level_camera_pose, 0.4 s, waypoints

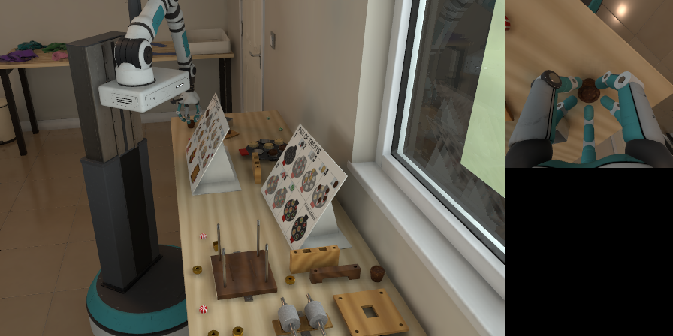R -317 877 2252, 0 100 0, 15 0 99, 43, tips 0 -31 146, 28 -9 145, 17 23 145, -17 24 145, -27 -9 145. Base. Camera 1773, 0 46 89, 100 0 0
R421719813500600500515500599043t500500500i500500500m500500500r500500500l500500500 B500500500

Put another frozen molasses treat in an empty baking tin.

R421722813500600500515500599036t500505501i496501501m497496501r503497501l503501501
